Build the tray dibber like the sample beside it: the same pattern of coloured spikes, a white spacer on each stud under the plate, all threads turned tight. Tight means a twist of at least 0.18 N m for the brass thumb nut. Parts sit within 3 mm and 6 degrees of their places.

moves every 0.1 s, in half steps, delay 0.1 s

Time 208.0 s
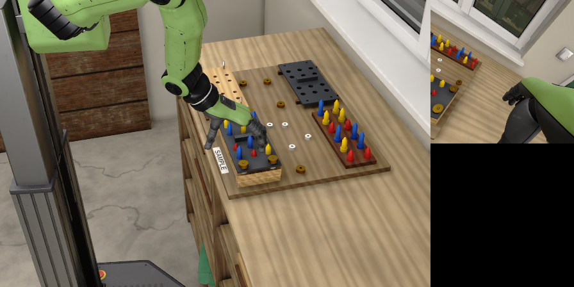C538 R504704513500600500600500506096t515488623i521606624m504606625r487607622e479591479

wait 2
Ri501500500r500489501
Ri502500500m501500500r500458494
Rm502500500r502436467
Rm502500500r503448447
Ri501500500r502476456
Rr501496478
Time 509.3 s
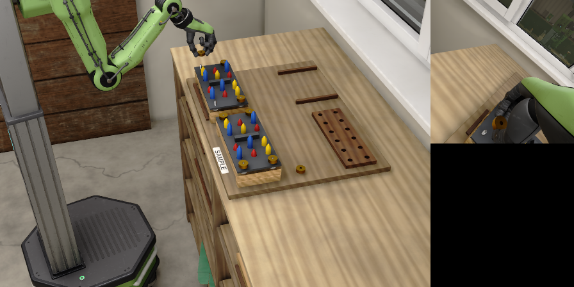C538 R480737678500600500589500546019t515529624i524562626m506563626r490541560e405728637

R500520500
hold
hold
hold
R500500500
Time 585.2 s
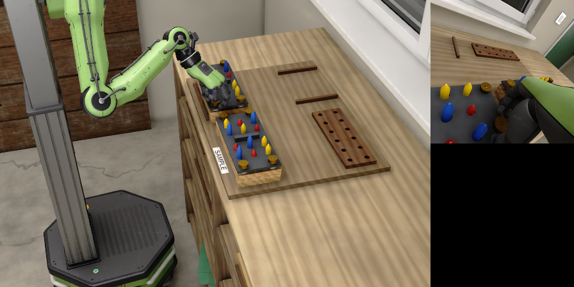C538 R492745622501600503588500452036t515522624i524572626m506572625r490540566e413722589

R501500504481470508500
R501500504483468507500
R501500504483468505500
R499500504483468505500
R499500504483468505500
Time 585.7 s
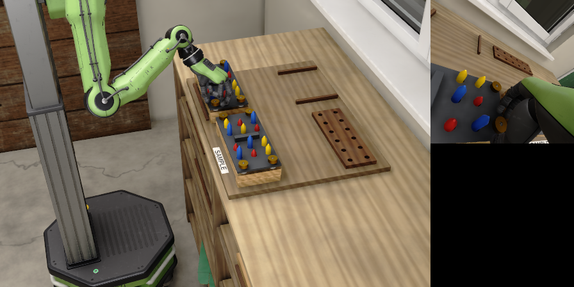C538 R492745622497599486598500480036t515522624i524572626m506572625r490540566e414723591

R499500504484468503500
R499500504484468501500
R497500503487474500500
hold
hold
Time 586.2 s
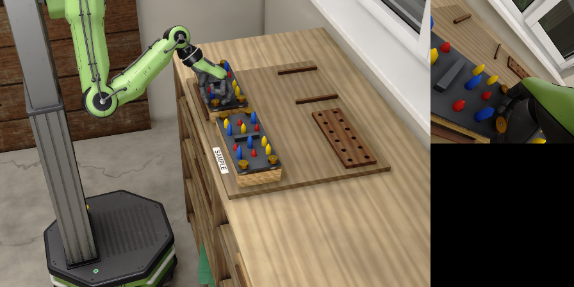C538 R492745622500597475600500501036t515522624i524572626m506572625r490540566e412723591

Ri499499500
hold
Rt500505500i500494500m500495500
hold
Ri500494500m500495500
Rt500504500i500494500m500495500
Rt500503500i500494500m500495500
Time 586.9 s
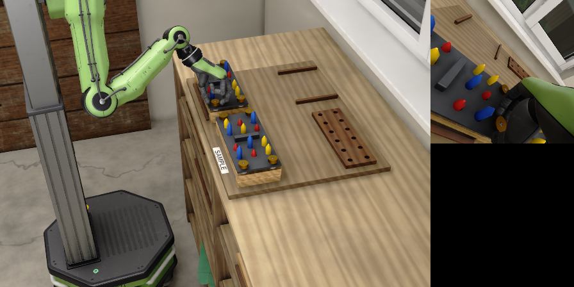C538 R492745622500597476600500501025t515526624i524566626m506567625r490540566e412723591

Rt500504500i500494500m500495500
R500502500t500501500i500499499m500500499
Rt501511497i499493498m500495498r500500499
Rt503523492i498488495m500489495r500500497
Rt504531487i497483494m499485493
R500500500502506501500r500500497
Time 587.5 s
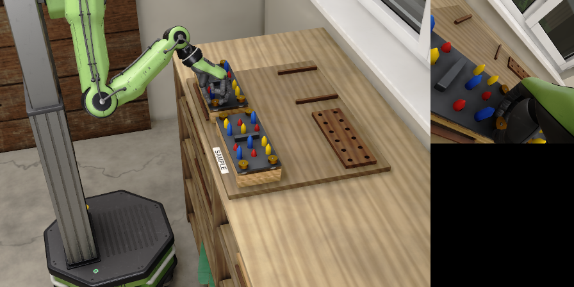C538 R492745622500597476600500500017t514530624i524562625m505563625r490540563e412723591

R500500500509516501500t504530488i497483494m499485494r500500497
R501500498513524500500
R501500496514528498500t506530488r500500497
R501500496514530498500
R501500496514530498500i497485494r500501497
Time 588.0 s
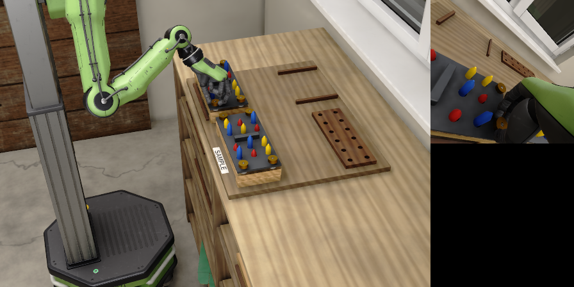C538 R492745623498599487598500480016t512530624i524560625m505563625r490540559e414723592

R500500494514528498500
R498500494513528496500
R498500492515528493500m500485493r500501498
R498500492515528493500
R496500493517526493500
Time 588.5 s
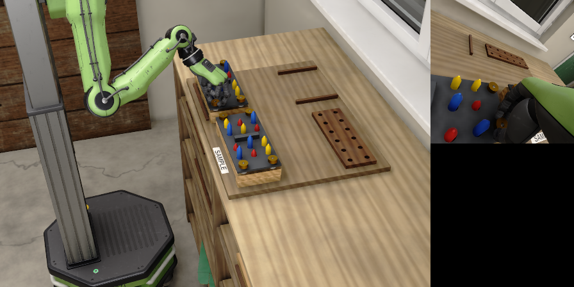C538 R493745623501600501590500456015t513531624i523559625m505563625r490542556e414722590

R496500493516526491500t507530487i498487495r499501499
R496500493517526488500
R494502494517524488500
R494502494514518490500
Rt509529488m500483493
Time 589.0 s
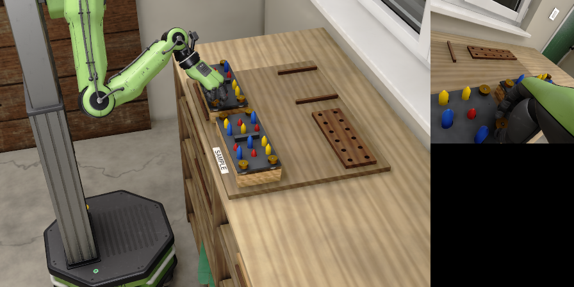C538 R492745622512598515579500438015t512531623i524558625m505564625r489543555e411720586

R497500497502504499500
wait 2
Rt504516495i498494498m500491497
R497502497t499500500i500501500m500499500
Rt500499500i500502500m500501500
Rt500498500i500503500m500503500
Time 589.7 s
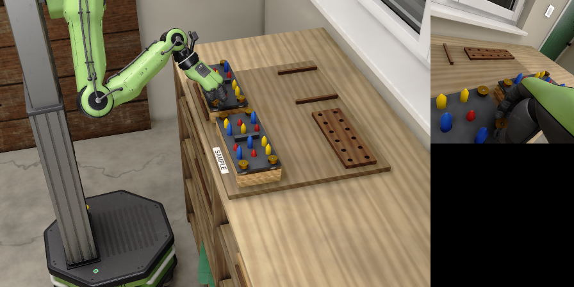C538 R492745622512598516578500437019t512529624i524560625m506565625r489543555e410720586

Rt500497500i500503500m500503500
Rt501492500i500509500m500508500r500499503
Ri500511500m500506500r501498506
Rt502495500i499509500m500503500r501498508
Ri499503500m501500500
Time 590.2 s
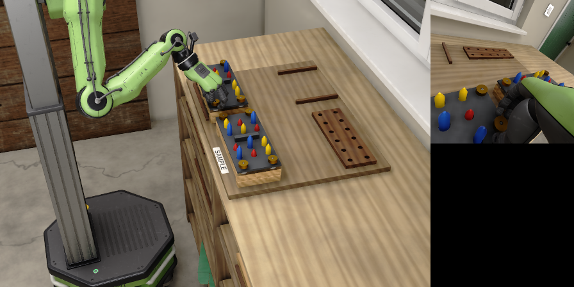C538 R492745622512598516578500437035t513522624i524571625m506573625r490541559e410720586

Rr500499505
Ri500499500
Rr500500502
hold
hold
R501498502492490507500
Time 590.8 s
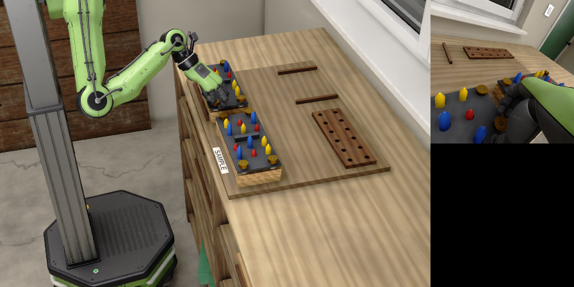C538 R492745622512598516578500437036t514521624i524572625m507572625r490540566e410720586

R501498504483478512500
R503500503479474513500
R503500503481472512500
R501500504480470510500
R501500504481468508500
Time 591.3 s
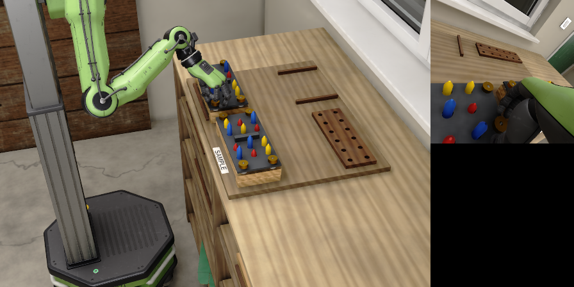C538 R492745622500600500591500458036t514521624i524572625m507572625r490540566e414722590

R501500504483468507500
R501500504483470505500
R499500504483468505500
R499500504482468503500
R499500502484468501500
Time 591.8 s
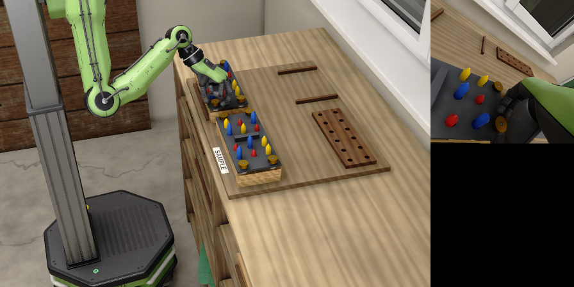C538 R492745622497598483599500486036t514521624i524572625m507572625r490540566e414723592

R499500502485470500500
R499500502490482501500
hold
hold
R499502502500500500500t501503500i500496500m500496500
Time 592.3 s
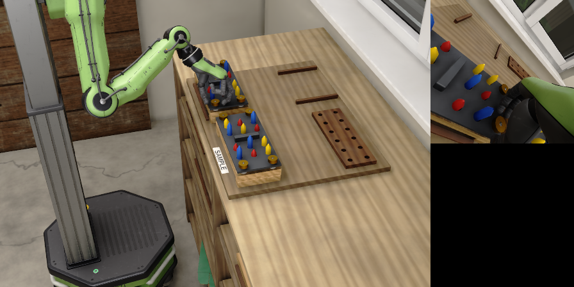C538 R492745622500597475600500500036t514521624i524572625m507572625r490540566e413723591

Rt501504500i500495500m500495500
Rm500495500
Rt500503500i500495500m500495500
Rt500503500i500495500m500495500
Ri500495500m500495500
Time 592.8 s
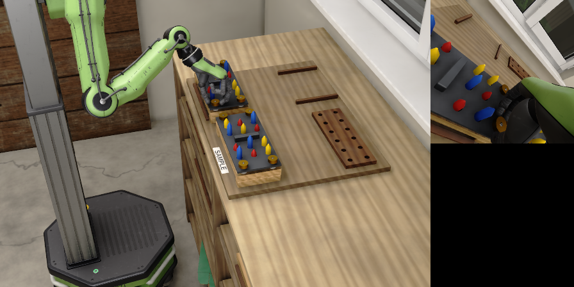C538 R492745623500597475600500501025t515526624i524566625m507565626r490540566e413723592

Rt500503501i500495500m499500500
Rt500503501i500495500m500501500
Rt500504500i500494499
Rt500506498i500496498m500495498
R499502498t502518494i498491497m499489496r500500497
Rt503529488i497486494m499484493
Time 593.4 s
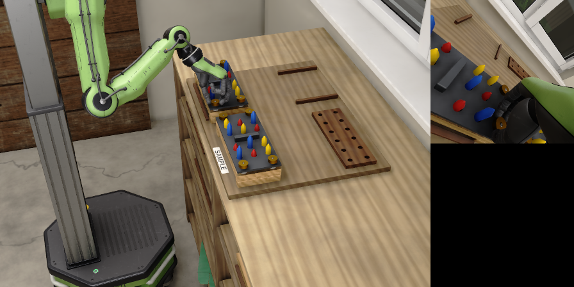C538 R492745623500597475600500501019t515529624i524562625m506565625r490540566e413723592

R499500498500502500500t503527489m499486494r500500497
R499500498506512500500t503528488i498485494m500486494r500500497
R501500498512522498500t504529488m500485494r500500497
R501500496514528498500
R501498496514528498500r500500497
